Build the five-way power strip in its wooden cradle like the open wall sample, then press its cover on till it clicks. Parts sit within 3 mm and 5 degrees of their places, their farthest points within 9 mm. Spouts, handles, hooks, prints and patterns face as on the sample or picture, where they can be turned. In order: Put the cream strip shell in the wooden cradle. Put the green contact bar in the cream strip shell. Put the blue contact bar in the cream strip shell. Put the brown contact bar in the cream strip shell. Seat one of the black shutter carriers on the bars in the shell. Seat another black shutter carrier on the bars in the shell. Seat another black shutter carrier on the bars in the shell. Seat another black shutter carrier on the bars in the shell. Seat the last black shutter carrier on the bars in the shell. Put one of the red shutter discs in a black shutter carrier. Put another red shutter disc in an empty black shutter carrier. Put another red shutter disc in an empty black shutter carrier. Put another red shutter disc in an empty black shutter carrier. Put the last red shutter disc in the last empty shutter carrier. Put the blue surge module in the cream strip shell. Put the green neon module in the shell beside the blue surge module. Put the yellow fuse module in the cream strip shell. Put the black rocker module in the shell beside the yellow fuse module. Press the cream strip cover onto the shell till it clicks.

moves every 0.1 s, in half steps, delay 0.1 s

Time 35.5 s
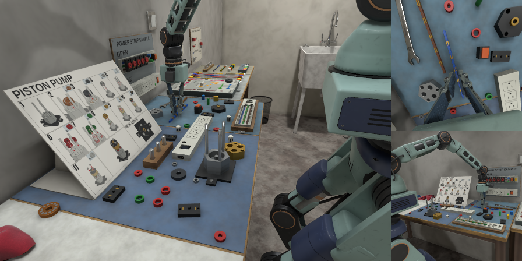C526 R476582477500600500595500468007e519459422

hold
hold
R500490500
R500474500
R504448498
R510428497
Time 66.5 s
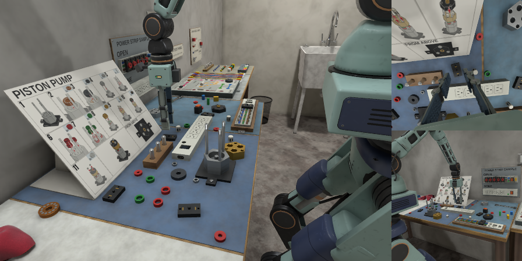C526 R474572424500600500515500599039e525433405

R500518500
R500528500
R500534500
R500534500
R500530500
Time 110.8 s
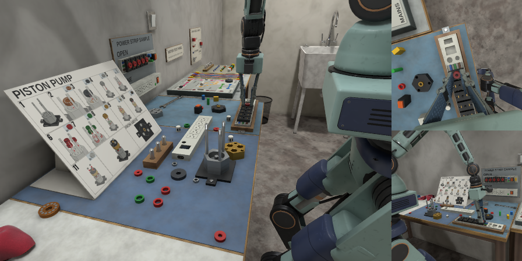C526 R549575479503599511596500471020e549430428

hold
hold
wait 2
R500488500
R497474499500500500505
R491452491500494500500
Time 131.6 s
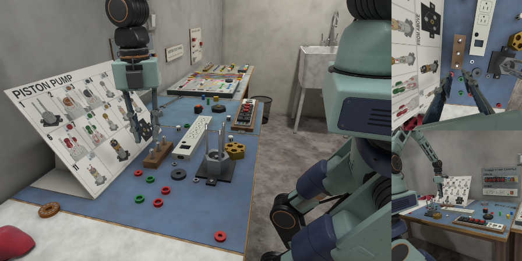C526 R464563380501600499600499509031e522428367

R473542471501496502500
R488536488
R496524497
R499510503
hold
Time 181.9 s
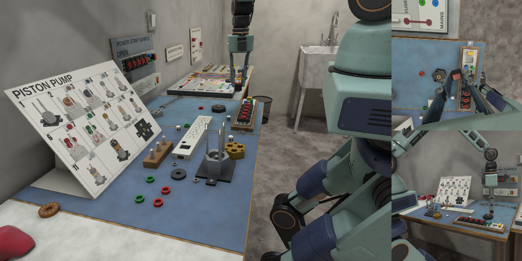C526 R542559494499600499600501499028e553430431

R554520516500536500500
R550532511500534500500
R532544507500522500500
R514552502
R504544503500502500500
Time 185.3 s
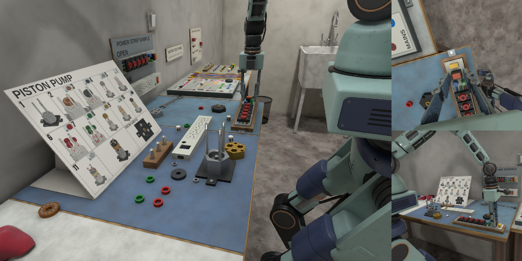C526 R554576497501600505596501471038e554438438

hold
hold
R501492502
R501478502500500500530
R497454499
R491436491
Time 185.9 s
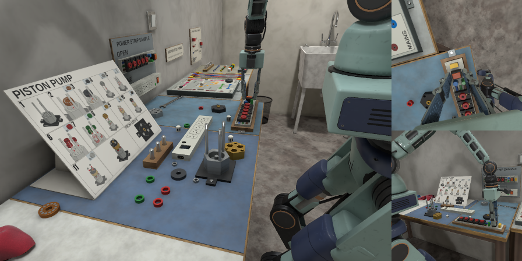C526 R554574497501600505596501471035e554437437

R470438466
R451452441
R437470426497500499500
R435484421
R432490420496500500500
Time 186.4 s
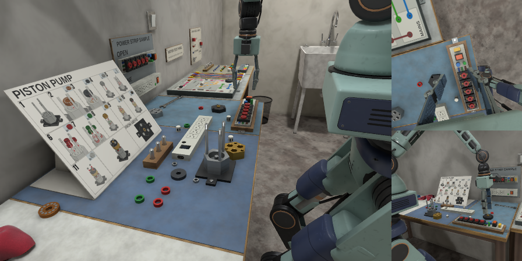C526 R545560486501600505596501471064e551425424

R432492420
R432496420
R432498420498500501500
R432500420496500502500
R432502420
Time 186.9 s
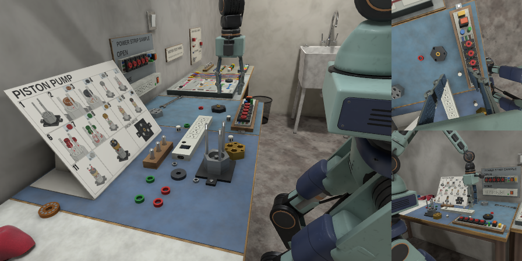C526 R527559463501600504596500471064e543420409

R432506420496498502500
R432508420
R433508421
R435512421496500502500
R438518423
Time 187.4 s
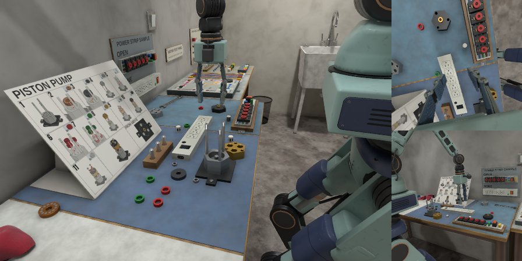C526 R508560441500600502596500471064e536419396

R445526433
R459536453498500501500
R476542474
R491534491
R499522498
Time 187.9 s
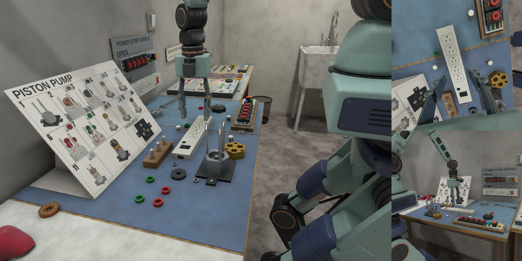C526 R496568426500600500596500471064e528425390

R500510500
hold
hold
hold
hold
R500508500
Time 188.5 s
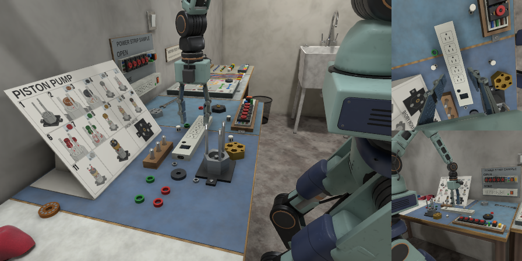C526 R496571425499600500596501471064e526426392

R500518500
R500528500
R500532500
R500534500
R500532500
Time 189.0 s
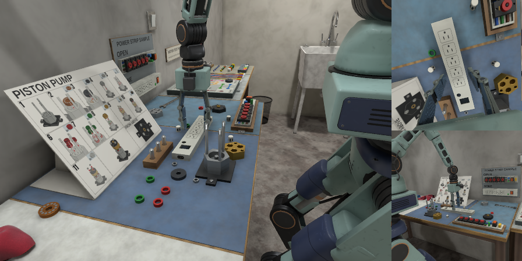C526 R496577425499600500596500471064e524430394

R500524500
R500516500
R500508500
hold
hold
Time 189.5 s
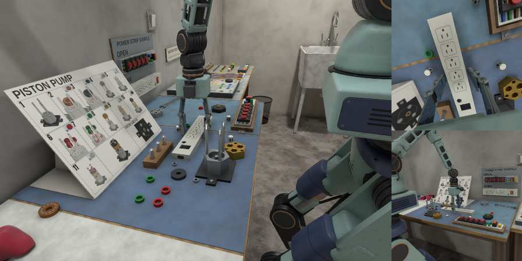C526 R495582425499600500596501471064e521434397

R502500499500500500479
hold
R500500500
hold
hold
hold
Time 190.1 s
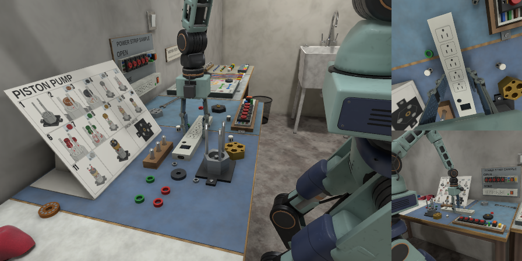C526 R496582425499600500596501471053e521434397

R500488500
R500472500500498500500
R503446501500494500500
R507428505500490500500
R512428512499478498500
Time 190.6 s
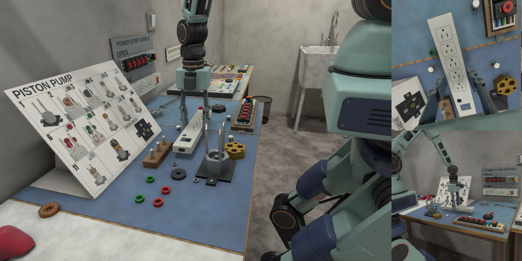C526 R496574425499600500597501474053e524429394

R519442517499468498500
R521462521499464498500
R521476521500462500500
R520488519500462500500
R523492520500464500500
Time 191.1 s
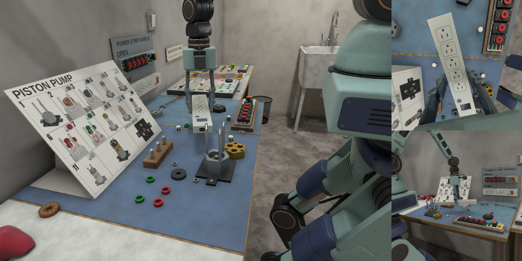C526 R501562430499600500600501506053e534420395

R523496520499462498500
R521496521500462500500
R520496519500464500500
R522496518500464500500
R522496518500462500500
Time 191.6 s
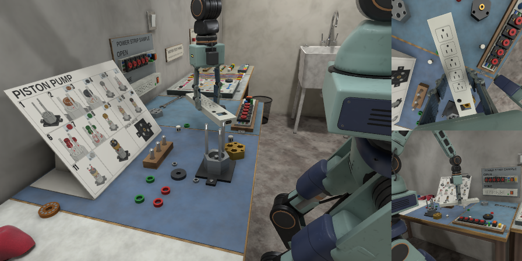C526 R507561436500600499592500540053e540418400

R521496521500462500500
R521496521500462500500
R522496518500464500500
R522496518500464500500
R520498519500462500500
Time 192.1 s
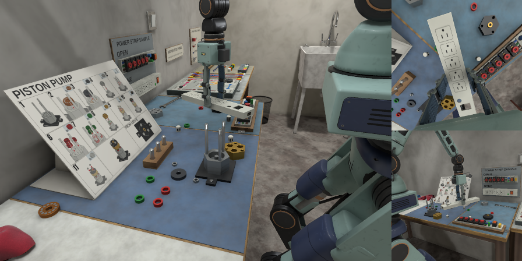C526 R513560441500600499571501570053e545417406

R521498521500464500500
R523498520500464500500
R523498520500462500500
R522498518500462500500
R520498519500464500500
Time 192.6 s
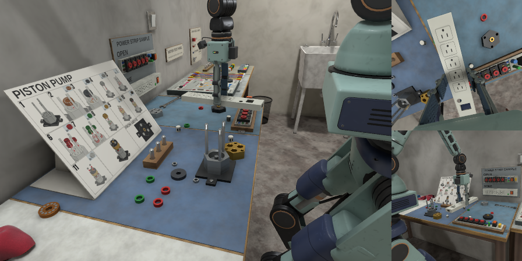C526 R519560447500600500542501591053e551417411

R523498520502464499500
R521500521500462500500
R522500518500462500500
R522500518500462500500
R522498518500464500500
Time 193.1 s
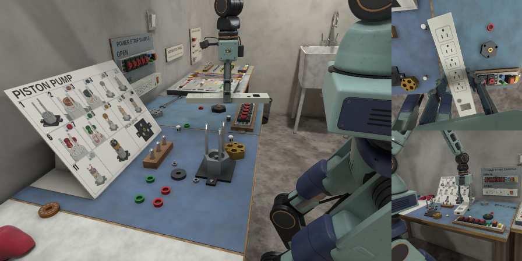C526 R525560452500600500507500600053e557417416

R521500521500464500500
R521500521500464500500
R523500520500462500500
R522500518500462500500
R522500518500462500500
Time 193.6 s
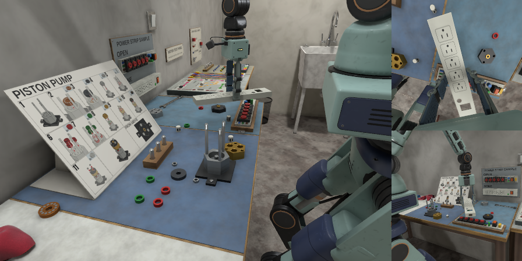C526 R531560458500600500472500596053e563417421

R520500519500464500500
R521502521500464500500
R521502521500462500500
R520502519500462500500
R522502518500464500500
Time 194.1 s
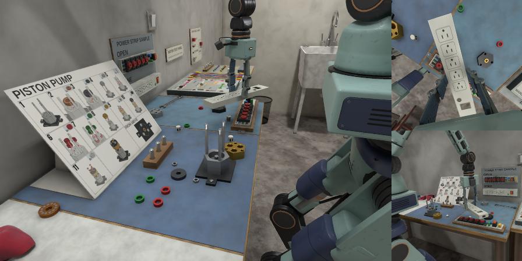C526 R537560463500600500439500580053e570418425

R522502518500464500500
R523502520500464500500
R521504521500462500500
R521506521500462500500
R522512518500464500500
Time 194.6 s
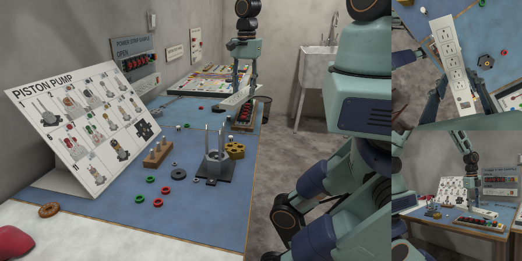C526 R543561469500600500415500553053e577420429

R519516517501468502500
R516524514501474502500
R512530510500480500500
R504530505
R501522502502496499500
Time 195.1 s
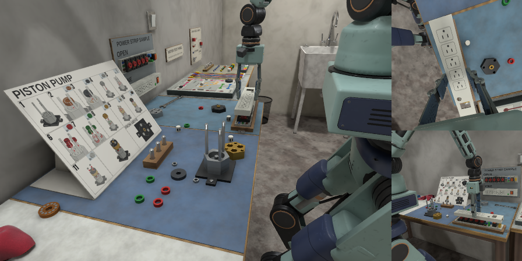C526 R547568472500600500405500530053e581425435

R500512500
R502502499500500500500
hold
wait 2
R500500500
R500504500498500501500
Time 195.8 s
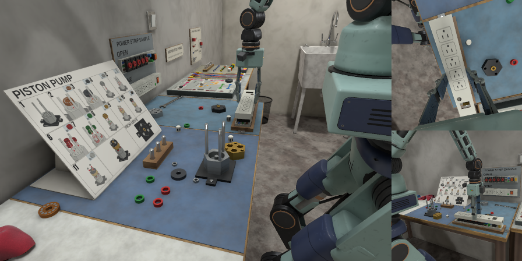C526 R547570472500600500404500529053e580427437

R500508500
R502510499
R502510499
R499510498
R498508501
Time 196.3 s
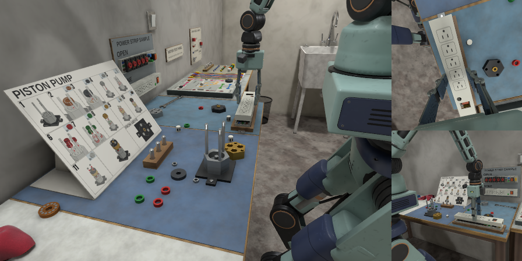C526 R548572472499600499404500529053e581428438

R498508501
R500508500
R500508500
R500506500
R500504500
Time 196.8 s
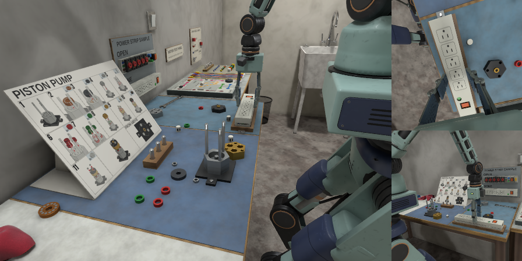C526 R547574472499600499404500529053e580430440

R500504500
hold
hold
R500508500
R500512500
hold
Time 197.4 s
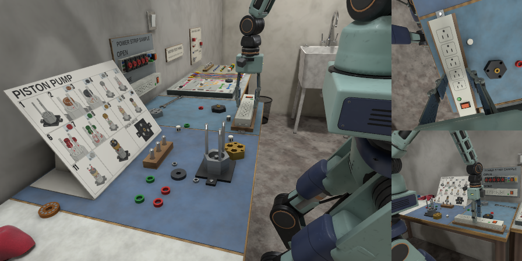C526 R547575472500600499404500529053e579430440

R500510500
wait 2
R500504500
R500498500
R500494500
R500492500
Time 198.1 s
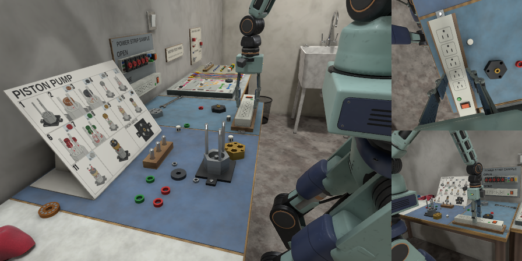C526 R547575472500600499404500529053e579430440

R500492500
hold
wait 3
R500498500
R500502500
R500504500
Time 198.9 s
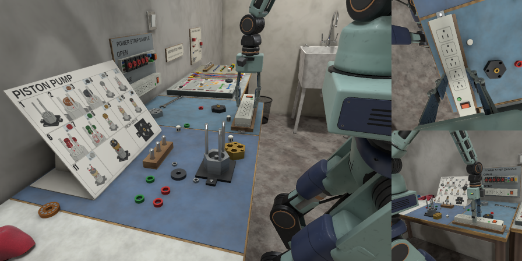C526 R547574472499600499404500529053e580430440

R500502500
hold
R500500500
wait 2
R500500500500500500510
R500500500500500500506
hold
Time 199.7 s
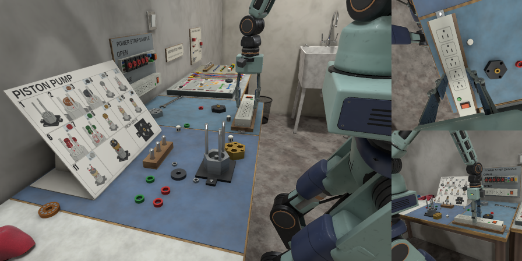C526 R547575472500600499404500529055e579430440

hold
hold
hold
R500492500
R500480500
R500462500
